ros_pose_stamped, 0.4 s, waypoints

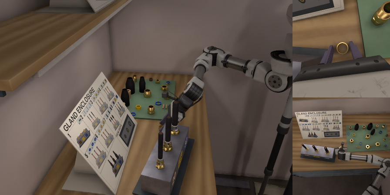R 732 182 16, 56 10 -82, 17 -99 0, 49. Base. Camera 563 1127 708, 22 -84 -49, -97 -24 -1
pose: {position: {x: 0.7319, y: 0.1823, z: 0.0159}, orientation: {x: -0.951, y: -0.081, z: -0.297, w: 0.025}}
gripper: {position: 0.0493}
base: {forward: 0.0000, left: 0.0000, turn_left: 0.000}

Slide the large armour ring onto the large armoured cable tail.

pose: {position: {x: 0.7319, y: 0.1823, z: 0.0159}, orientation: {x: -0.951, y: -0.077, z: -0.300, w: 0.024}}
gripper: {position: 0.0000}
base: {forward: 0.0001, left: 0.0002, turn_left: 0.000}
